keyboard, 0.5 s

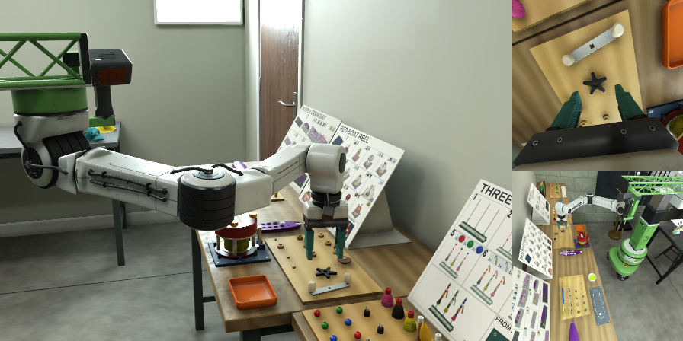R 157 501 1054, 0 100 0, -100 0 -10, 62. Base. Camera 564, 0 27 96, 100 1 0

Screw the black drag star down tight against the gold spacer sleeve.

> d4 f9 s3 q2
